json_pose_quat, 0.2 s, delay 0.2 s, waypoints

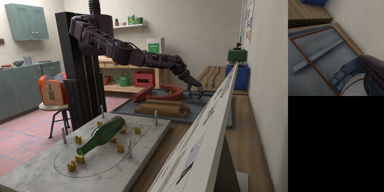R 628 -10 22, 0 0 -100, 97 23 0, 19, tips 13 24 105, 17 56 106, 3 56 105, -10 56 102, -23 58 92. Base. Camera 803 -946 321, -43 86 -29, 90 43 -6
{"arm": {"position": [0.628, -0.010, 0.022], "rotation": [0.001, 0.619, 0.785, 0.001], "gripper": 0.019, "thumb": [0.013, 0.024, 0.105], "index": [0.017, 0.056, 0.106], "middle": [0.003, 0.056, 0.105], "ring": [-0.010, 0.056, 0.102], "little": [-0.023, 0.058, 0.092]}, "base": [0.000, 0.000, 0.000]}

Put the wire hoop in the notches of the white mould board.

{"arm": {"position": [0.629, -0.011, 0.023], "rotation": [0.003, 0.619, 0.785, 0.002], "gripper": 0.008, "thumb": [0.013, 0.030, 0.105], "index": [0.017, 0.049, 0.106], "middle": [0.003, 0.051, 0.105], "ring": [-0.010, 0.050, 0.102], "little": [-0.023, 0.053, 0.092]}, "base": [0.000, 0.001, -0.001]}
